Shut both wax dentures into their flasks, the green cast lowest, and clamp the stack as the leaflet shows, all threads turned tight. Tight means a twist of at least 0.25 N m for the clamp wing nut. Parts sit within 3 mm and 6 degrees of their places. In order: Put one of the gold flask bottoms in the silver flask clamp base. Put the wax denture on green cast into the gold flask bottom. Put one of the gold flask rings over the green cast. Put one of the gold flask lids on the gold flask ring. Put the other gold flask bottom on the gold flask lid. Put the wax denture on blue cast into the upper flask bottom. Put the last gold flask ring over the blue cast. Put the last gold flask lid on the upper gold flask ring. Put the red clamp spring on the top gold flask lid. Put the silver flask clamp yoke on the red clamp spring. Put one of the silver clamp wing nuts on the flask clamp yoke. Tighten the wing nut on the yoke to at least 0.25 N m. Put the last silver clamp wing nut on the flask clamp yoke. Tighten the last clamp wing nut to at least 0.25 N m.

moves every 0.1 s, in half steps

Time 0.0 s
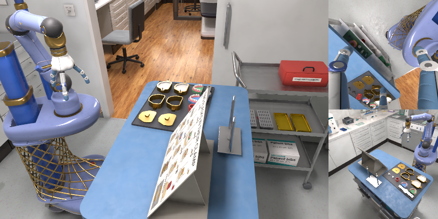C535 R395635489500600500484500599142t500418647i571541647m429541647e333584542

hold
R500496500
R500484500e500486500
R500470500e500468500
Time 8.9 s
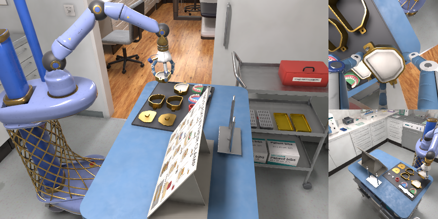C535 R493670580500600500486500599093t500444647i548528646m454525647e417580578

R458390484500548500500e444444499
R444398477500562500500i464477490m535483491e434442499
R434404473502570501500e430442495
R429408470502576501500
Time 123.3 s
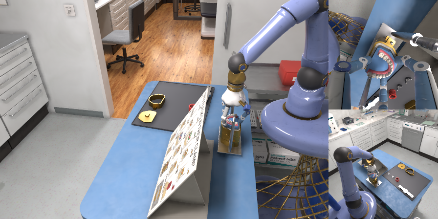C535 R562668464500600500402500520058t500462646i532519646m470518646e624554477

R500506500
R500504500e501502491
R500504500
R500504500
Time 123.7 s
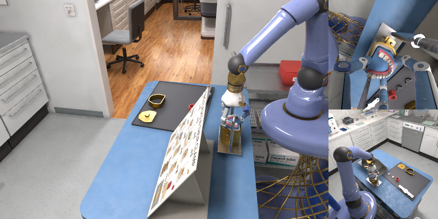C535 R562669464500600500402500519058t500462646i532519646m470518646e624554476

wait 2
Rt500512497i485492496m514493496
Rt500504499i495497499m505497499
Rt500499500i501500500m499500500
Rt500499500i501501500m499500500
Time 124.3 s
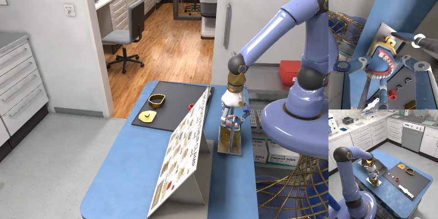C535 R562669464500600500402499519061t500460647i534520646m468518646e624554476

Rt500498500i501501500m499501500
Rt500498500i502501500m498501500
Rt500495500i504503500m495503500
Rt500496500i505503500m493504500
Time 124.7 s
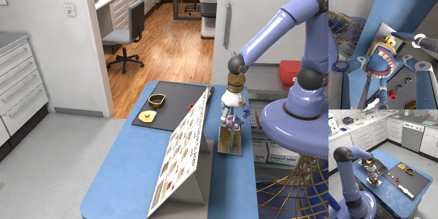C535 R562669464500600500402500520066t500457646i535521646m466520646e624554476

R500502500t500498500i505503500m492504500
Ri505502501m496502500
Rt500501500i502501501m499500500
R500496500i499499500
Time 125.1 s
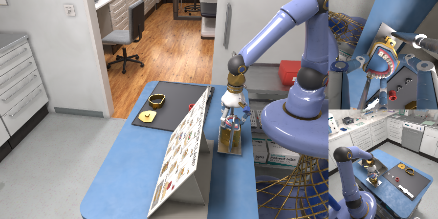C535 R562669464500600500402500520074t500456646i540523647m461522646e624554476

R500494500i498499500m501500500
R500494500
hold
hold
hold
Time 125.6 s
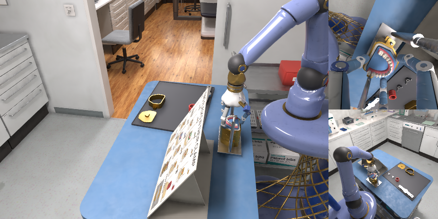C535 R562668464500600500402500520072t500456646i538522647m461522646e624554476

R504500498
R506502494
R507502493
R508502491
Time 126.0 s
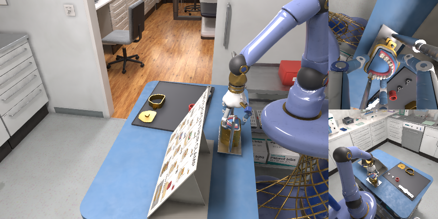C535 R563669463500600500402500520072t500456646i538522647m461522646e625554476

R506500494
hold
R494496506
R490494513
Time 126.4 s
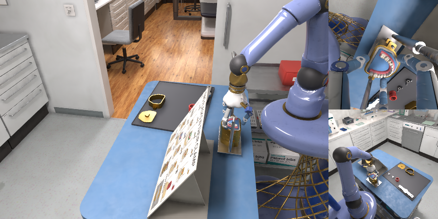C535 R563668463500600500402500520072t500456646i538522647m461523646e625554476

R491494511
hold
hold
hold
hold
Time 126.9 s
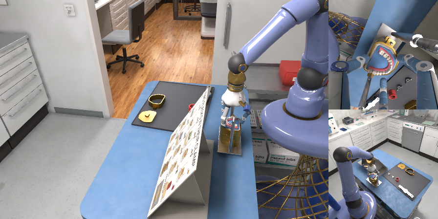C535 R562668464500600500402500520072t500456646i538522647m461523646e625554476

R499484502t500494500i505503500m495502500
R499464502t500490500i508505500m492504500
R502434501
R502412501
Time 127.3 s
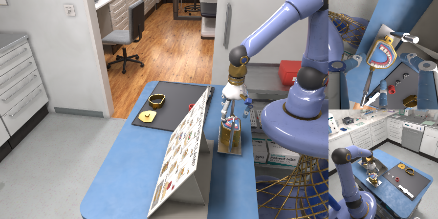C535 R562658464499600500402499519089t500447647i545526647m455526646e629552479

R501396503t500499500i502501500
R495394511
R484408537501496498500
R471434567501492498500
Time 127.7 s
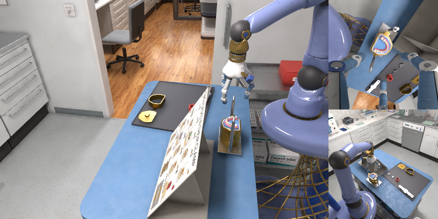C535 R560638469499600500402499517091t500447647i546527647m454526646e636550486

R459468590501486498500
R453494603501482498500
R452506604500476500500
R451508606502472501500
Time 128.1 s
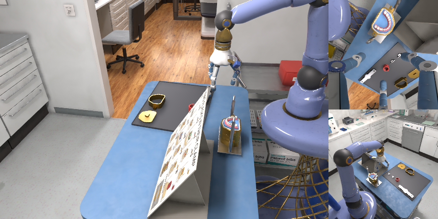C535 R550636490500600499400500503091t500447647i546527647m454526646e630551486

R448512604502472501500
R443520596502470501500
R435530589502468501500
R429540581502468501500
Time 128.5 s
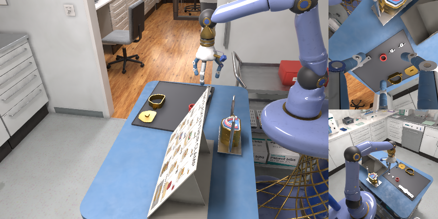C535 R538641510500600499402500481091t500447647i546527647m454526646e615556486

R422550569502468501500e406548508
R418558557502468501500
R415562551503468502500
R415564551501470503500
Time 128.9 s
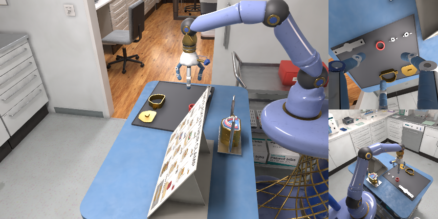C535 R521653522501600500409501459091t500447647i546527647m454526646e595568489

R416564549501472503500
R416566549501474503500
R420572542501478503500
R429576539501482503500
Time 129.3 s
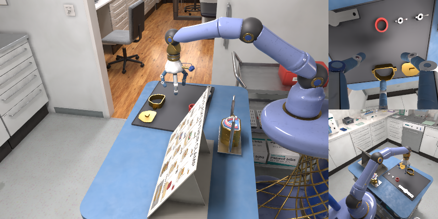C535 R504667532501600500417501444091t500447647i546527647m454526646e579586499

R447578528501488503500
R468572518
R485552505
R494532499
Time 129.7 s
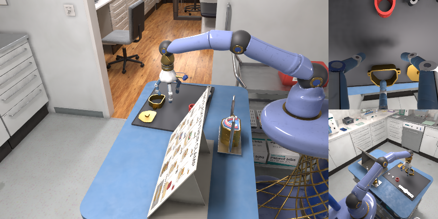C535 R499680535501600500420500441091t500447647i546527647m454526646e572599504

R498516499
hold
hold
hold
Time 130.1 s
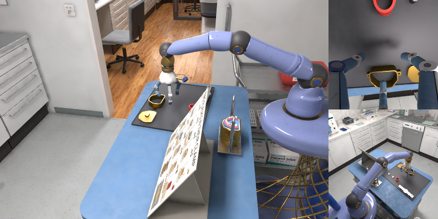C535 R498681535500600500419500441091t500447647i546527647m454526646e572600504

R499516502
R501532503
R513540498
R529538492e505480480
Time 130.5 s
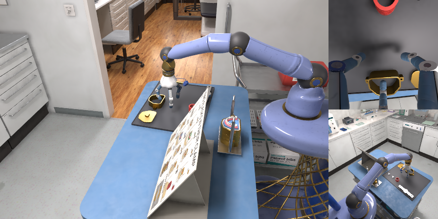C535 R500688535500600500419500441091t500447647i546527647m454526646e571601504

R545524483
R559508480
R569500477m505497501
R569498477m507496501
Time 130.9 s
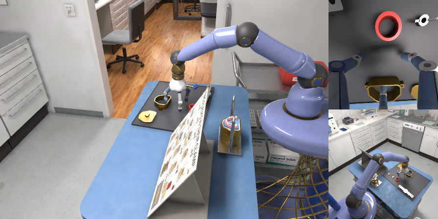C535 R510690532499600500419499441095t500447647i546527647m448530646e576590498

R554484481m508495501
R534468490498504499500m509495501
R501460503498524499500m508495500
R471462513501550498500m507496500
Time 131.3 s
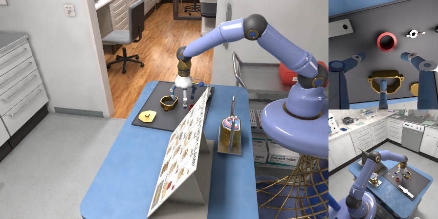C535 R516684530499600500413499451089t500447647i546527647m456525647e581582496

R449476518501580498500m501499500
R443490519500596500500m497502500
R443498524499598502500
R446500523501584503500m497502500e465566511
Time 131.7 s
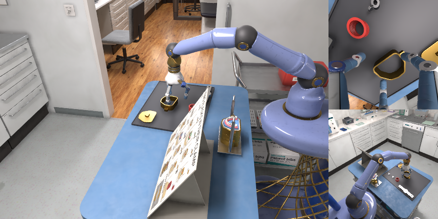C535 R505682535500600500401500514090t500447647i546527647m455526647e574592497

R459500517501554503500
R474500508499526502500
R487498506
hold
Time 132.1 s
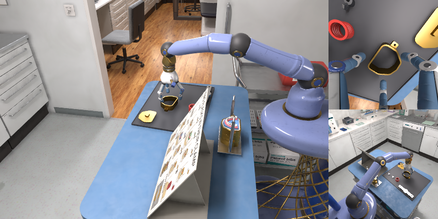C535 R500682536500600500405500532091t500447647i546527647m454527647e571601499

hold
hold
R490510505502510501500
R482522510502518501500
R485532509500516500500
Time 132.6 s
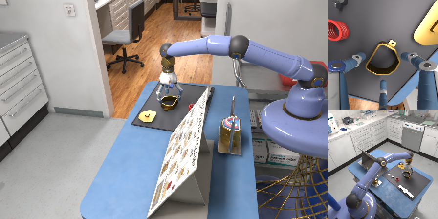C535 R498684537500600500407500538091t500447647i546527647m454527647e569604500

R491534506500508500500
R496528502
R497522501
R500512500
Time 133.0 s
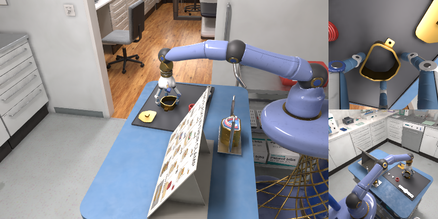C535 R497689538500600500409500541091t500447647i546527647m454527647e568609502

hold
hold
Rt500503500i498499500m502499500
Rt500505500i496497500m504498500
Rt500505500
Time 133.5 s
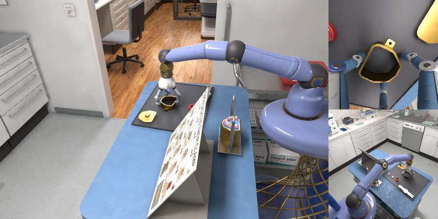C535 R497690538500600500409500541087t500448647i545526647m455526647e568609502

Rt500499500i496497500m504497500
Rt500499500i496498500m504497500
Ri496498500m504497500
Ri495498500m504498500
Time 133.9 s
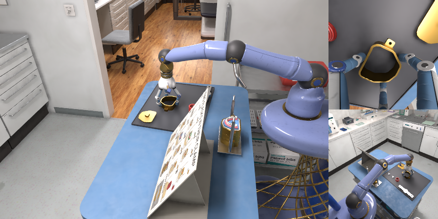C535 R497690538500600500409500541082t500447647i541523647m459523647e568609502

Rt500501500i499500500m501500500
Rt500512499i486492497m514492497
Rt500523496i474485492m526485492
Rt500529493i465480486m534480486
Rt500528494
Ri466481487m533481487
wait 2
R500490500
R500480500
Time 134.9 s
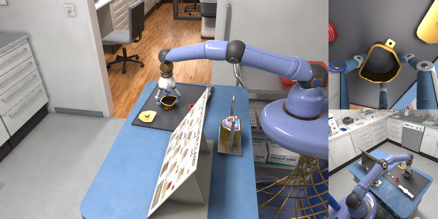C535 R497690538500600500409500541077t500450646i539523646m462522646e568608502

R500462500
R503444499
R508420495
R516408486
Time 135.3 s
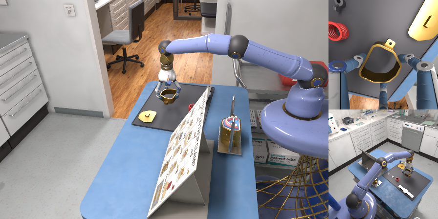C535 R498677538499600500409499541077t500451646i539523646m462522646e570603501

R533410469
R554422451500498500500
R568434436498494499500e555406430
R574446430498494499500e563414433
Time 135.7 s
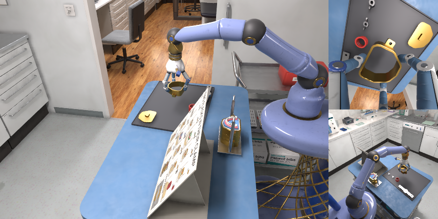C535 R507663529499600500408499539077t500451646i539523646m462522646e579585491

R576454430499494497500
R577454428499492497500
R577454428499492497500
R577454428499492497500
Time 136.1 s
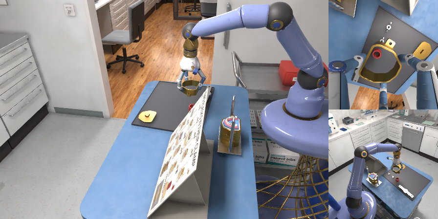C535 R524653512498600500406498534077t500451646i539523646m462522646e595569481

R576454430499492497500
R576454430499492497500
R576454427499492497500
R576454427499490497500
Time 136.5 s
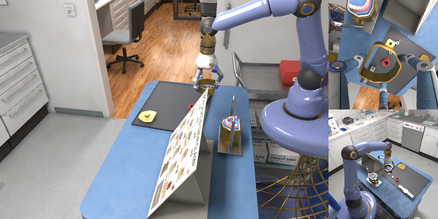C535 R540643497498600500404498528077t500451646i539523646m462522646e615557478

R573456428499492497500
R572458422499492497500
R564462415499492497500
R558470409499494497500
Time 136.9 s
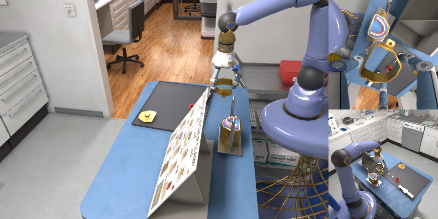C535 R554635481499600500403498522077t500450646i539523646m462522646e632551484

R547490405499494497500
R538518408
R523556436
R510588469
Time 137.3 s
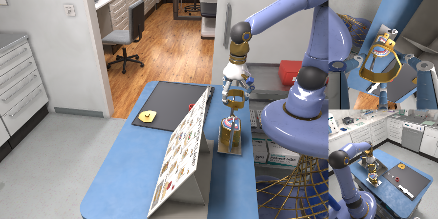C535 R561643465500600501402499520077t500450646i539523646m462522646e636551485

R502594489
R499582497
R500558500e478508470
R502536501i467480487
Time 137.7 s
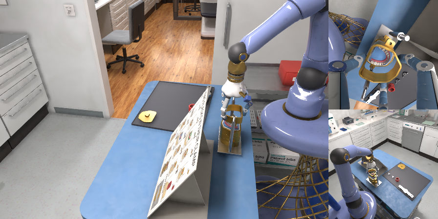C535 R561658464500600500402500520077t500451646i539523646m462522646e630552478

R502516501
R500506500
R500502500
R500500500500498500500
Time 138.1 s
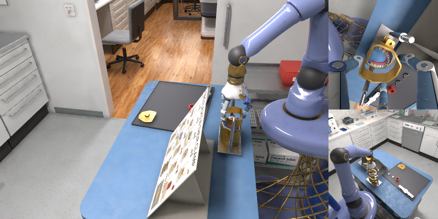C535 R561660464500600500402500520077t500450646i539522646m462522646e629553476

hold
hold
R500502500
R500506500
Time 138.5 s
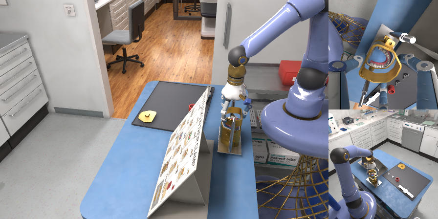C535 R561661464500600500402500520077t500450646i539522646m462522646e629553476

R502506501
R502506501
R502506501
R500508500
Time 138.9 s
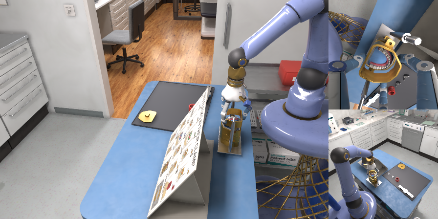C535 R561663464500600500402500519077t500450646i539522646m462522646e628553475

R500506500
R500506500
hold
hold
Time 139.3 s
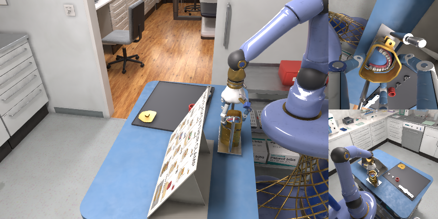C535 R561664464500600500402500520077t500450646i539522646m462522646e627554474

hold
R502506501
R502512501
R502512501
R500506500
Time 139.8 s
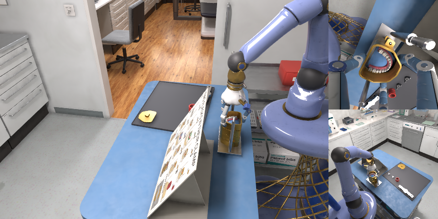C535 R561666464500600500402500520077t500450646i539522646m462522646e626554474

R503502499
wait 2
R500500500
R500502500t500521496i474484492m526485492
Rt500507500i491495499m509495499
Rt500499500i501500500m499500500
Rt500499500i501501500m499501500
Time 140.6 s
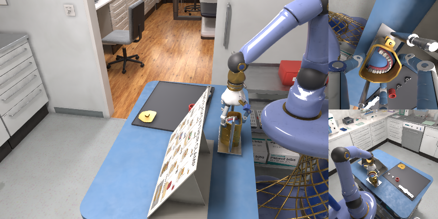C535 R561666464500600500402500520080t500449646i541523646m460523646e626554473

Rt500498500i501501500m499501500
Rt500498500i501501500m499501500
Rt500496500i505503500m495503500
Ri506503500m493504500
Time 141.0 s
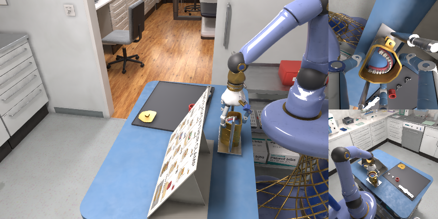C535 R561667464500600500402500520087t500446646i544525646m457525646e626554473

Rt500499500i504502500m495503500
Rt500501500m498501500
R500498500t500502500
R500490500
R500484500
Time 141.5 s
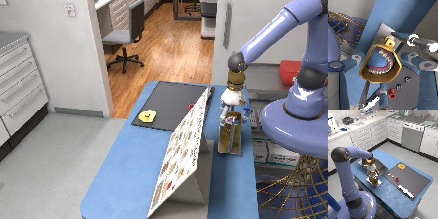C535 R561666464500600500402500520091t500446646i546527646m454527646e626554474

R502484501
R500488500
R500492500
hold
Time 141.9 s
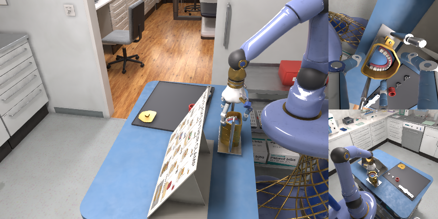C535 R562663464500600500402500519091t500446646i546527646m454527646e628553475

R499498502
hold
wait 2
Rt500499501i502501501m499500501
Rt500492502i507504502m493504502
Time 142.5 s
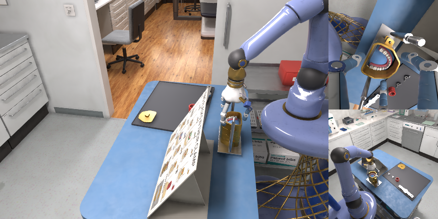C535 R561663464500600500402500519093t500446647i547527647m453527647e628553475

Rt500482502i516509502m484509502
Rt500478500i520511500m480511500
Rt500482499i517510498m483510498
Rm490506498
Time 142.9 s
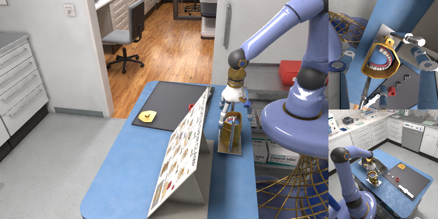C535 R561663464500600500402500519141t500422648i568539647m432539647e628553475

Rt500493499
Rt500496499
Rt500499499
R500490500
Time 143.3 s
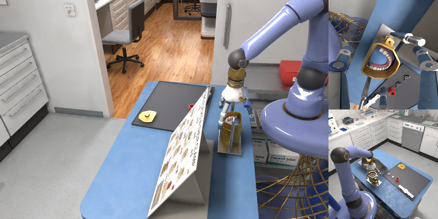C535 R561663464500600500402500520142t500418647i570541647m429541647e628553475

R500476500t500501500
R502454501
R502428501
R501408506
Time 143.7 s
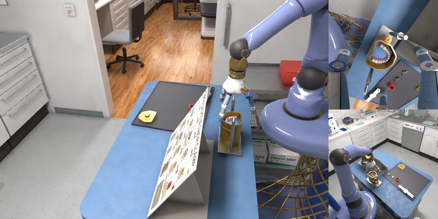C535 R562651464499600500402500519142t500418647i571541646m429541647e632552480

R499396513
R495412539500496500500
R491444575501488498500
R484482598501480498500
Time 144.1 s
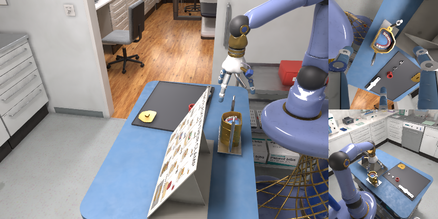C535 R560636475499600500401499514142t500418647i571541646m429541647e638550488

R472506603501474498500
R455522592502468501500
R434532579503464502500
R418540560502462504500e408526450
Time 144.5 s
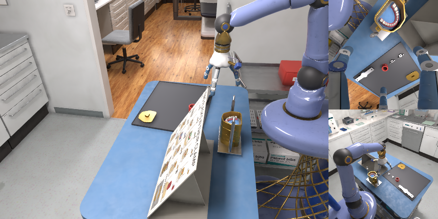C535 R550641493499600500400499490142t500418647i571541646m429541647e629552484

R407544541502460504500
R399546530504458505500
R397546526503456507500
R398546524503456507500
